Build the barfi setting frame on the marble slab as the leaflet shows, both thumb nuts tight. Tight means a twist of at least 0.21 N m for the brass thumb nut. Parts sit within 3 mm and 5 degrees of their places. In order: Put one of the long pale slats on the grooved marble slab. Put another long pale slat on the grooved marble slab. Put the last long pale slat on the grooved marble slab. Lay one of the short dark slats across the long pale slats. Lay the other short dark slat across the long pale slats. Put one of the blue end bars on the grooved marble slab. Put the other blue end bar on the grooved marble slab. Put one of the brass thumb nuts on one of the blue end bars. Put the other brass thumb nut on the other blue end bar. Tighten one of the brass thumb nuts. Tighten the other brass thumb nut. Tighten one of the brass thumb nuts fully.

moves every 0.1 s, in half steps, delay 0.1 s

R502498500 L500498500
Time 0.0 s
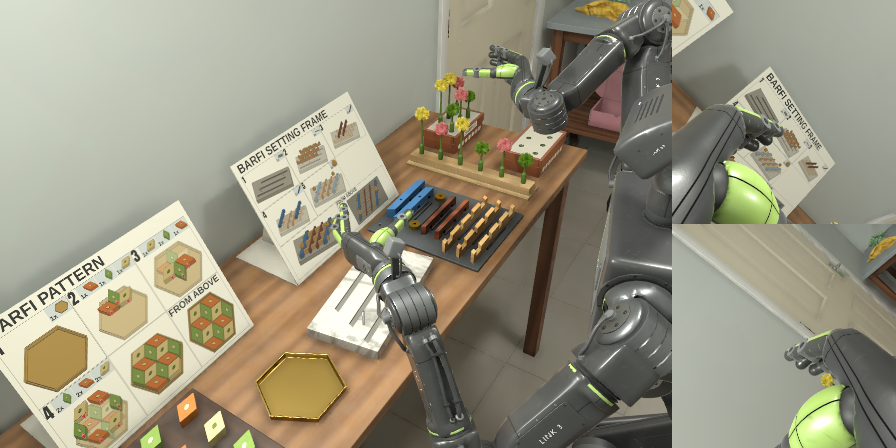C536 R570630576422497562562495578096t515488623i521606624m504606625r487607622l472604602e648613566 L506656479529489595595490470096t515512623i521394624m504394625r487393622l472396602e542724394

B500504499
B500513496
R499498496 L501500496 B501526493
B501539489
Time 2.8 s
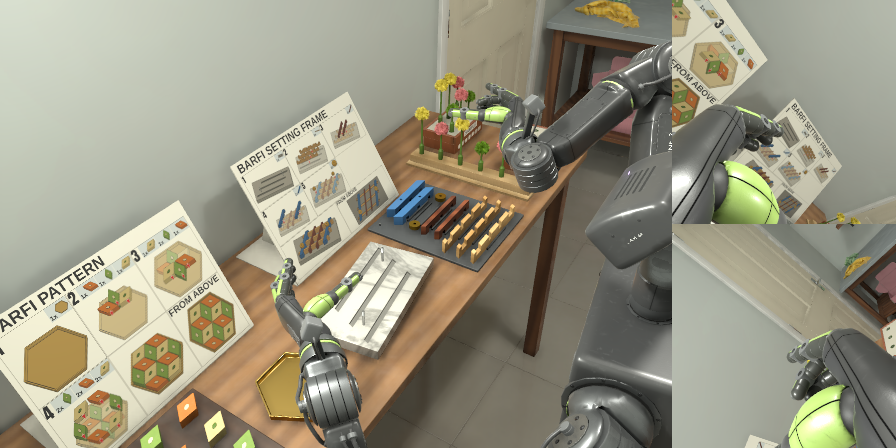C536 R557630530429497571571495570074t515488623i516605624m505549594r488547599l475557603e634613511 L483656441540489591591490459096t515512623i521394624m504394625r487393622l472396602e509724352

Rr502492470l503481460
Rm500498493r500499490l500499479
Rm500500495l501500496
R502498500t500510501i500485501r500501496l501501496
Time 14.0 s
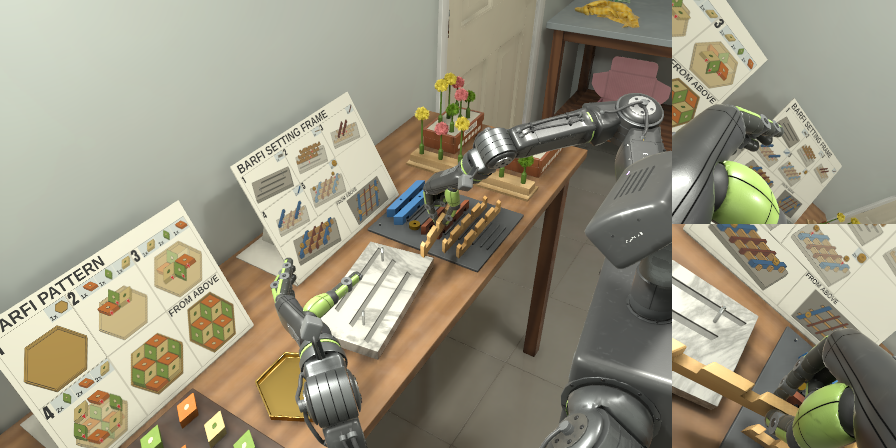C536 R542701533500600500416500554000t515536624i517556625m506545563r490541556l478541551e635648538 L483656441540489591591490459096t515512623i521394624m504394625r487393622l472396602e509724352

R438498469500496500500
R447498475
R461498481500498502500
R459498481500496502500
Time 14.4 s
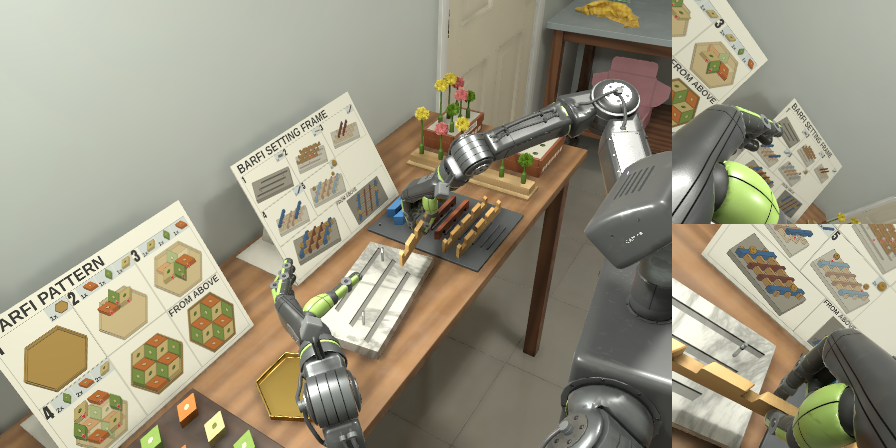C536 R529702527501600500414501552000t515536624i517556625m506545563r490543556l478542551e622640536 L482656441540489591591490459096t515512623i521394624m504394625r487393622l472396602e509724352

R447496477
R428496467500496500500
R414498459500494500500e411486477
R406498456500494502500e405494472
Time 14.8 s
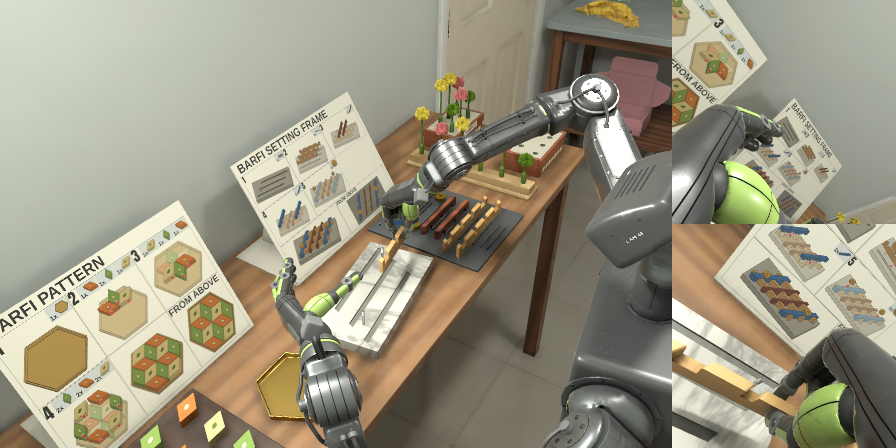C536 R516701521501600500413501549000t515536624i517556625m506545563r490543556l478542551e606636532 L483656441540489591591490459096t515512623i521394624m504394625r487393622l472396602e509724352

R412502459500496502500e410498468
R432518468500496502500t503511497e428512480
R457538480e451538502
R481544493e472542511
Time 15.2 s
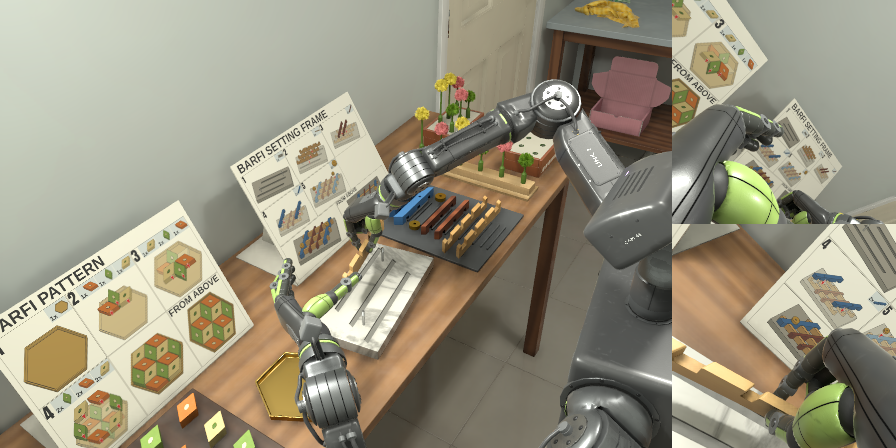C536 R499704513501600500411501546000t515536624i517555625m506545563r490543556l478542551e590639528 L482656440540489591591490459096t515512623i521394624m504394625r487393622l472396602e509724352

R498538500
R504520501
hold
R502498498
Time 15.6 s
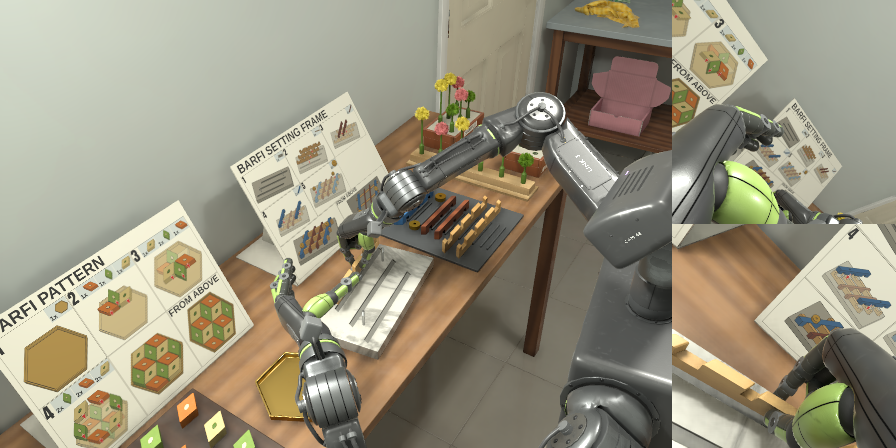C536 R497711513500600500411500546000t516536624i517555625m506545563r490543556l478542551e589643529 L483656441540489591591490459096t515512623i521394624m504394625r487393622l472396602e509724352

hold
hold
hold
R504498501
R504498503
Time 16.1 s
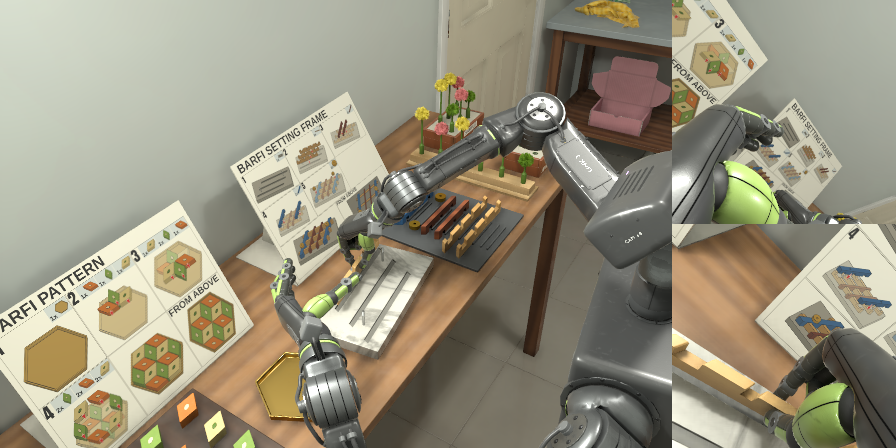C536 R497711513500600500411500546000t516536624i517555625m506545563r490543556l478542551e589643529 L482656441540489591591490459096t515512623i521394624m504394625r487393622l472396602e509724352

hold
hold
hold
R506508501504504503500
R508518501508506503500e496508501
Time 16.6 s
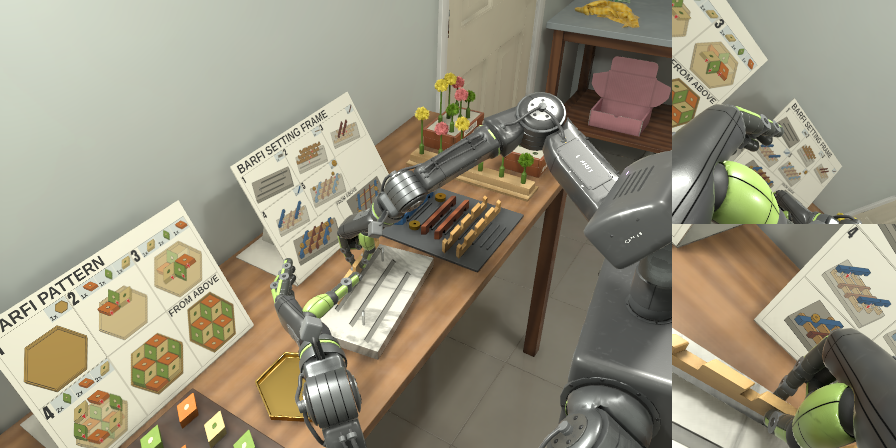C536 R498712513500600500411500546000t516536624i517555625m506545563r490543556l478542551e589643529 L483656441540489591591490459096t515512623i521394624m504394625r487393622l472396602e509724352

R504516501
R502510500502502500500
R502508500
R502508498
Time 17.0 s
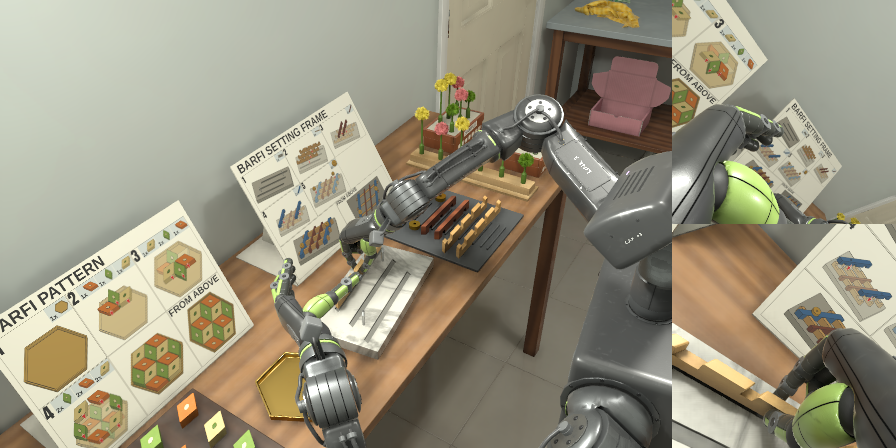C536 R498715514499600503413497549000t516536624i517555625m506545563r490543556l478542551e588644529 L483656441540489591591490459096t515512623i521394624m504394625r487393622l472396602e509724352

R502508498
R502508500
hold
hold
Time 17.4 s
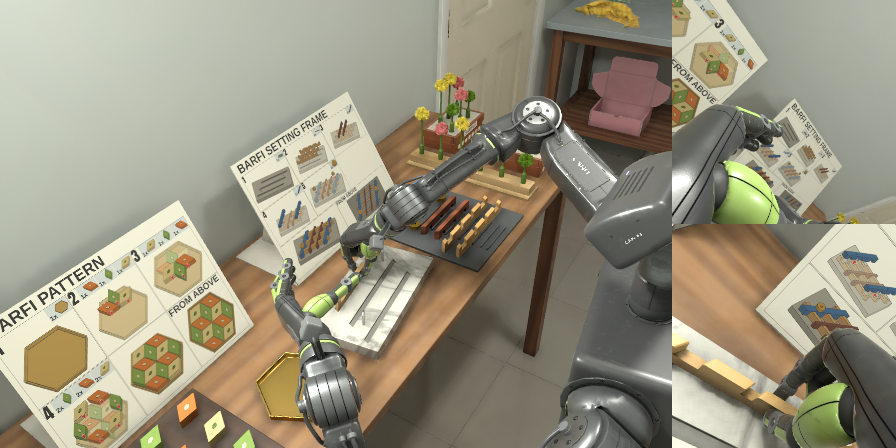C536 R498717514499600503413497549000t516536624i517555625m506545563r490543556l478542551e588645529 L483656441540489591591490459096t515512623i521394624m504394625r487393622l472396602e509724352

hold
Rt501506498i500494498
R502498500t499500500i500499500
Rt500498500i500502500
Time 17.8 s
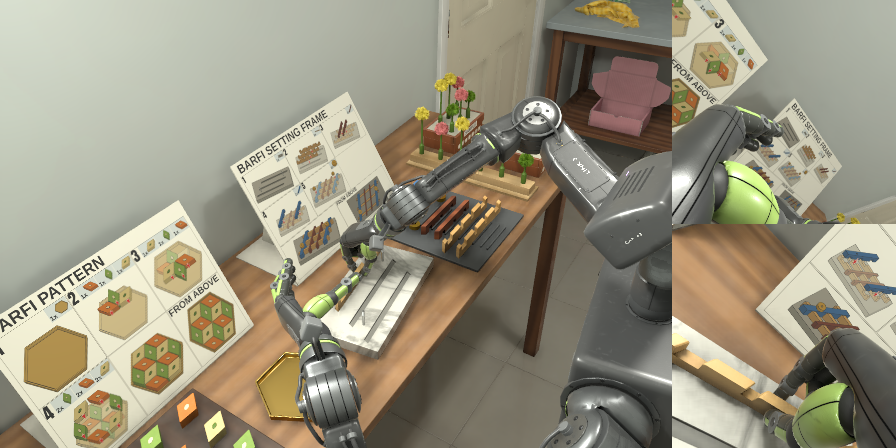C536 R498717514499600503413497549001t515535624i516556625m506545563r490543556l478542551e588645529 L483656441540489591591490459096t515512623i521394624m504394625r487393622l472396602e509724352

R502492500t500496500i500504500
R502472500
R504448501502500502500
R514440511505500509500i499502500m500499503r500498502l500499502e533484508
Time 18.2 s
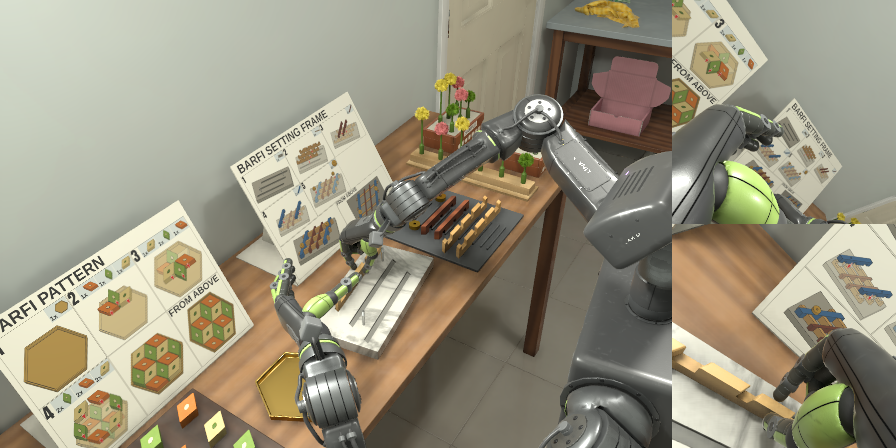C536 R498712514498600504413497549006t515531624i516560625m506545563r490543556l478542551e589642529 L482656441540489591591490459096t515512623i521394624m504394625r487393622l472396602e509724352

R528444525509500516500i499502500m500498504r500499504l500499503e552490519
R542464542512502522500i499502500m500499508r500498507l501498506e568502528
R550482549515502529500m500500505r500499506l500499504e579516534
R554494552517502531500i500501500m500500504r500500504e585532537
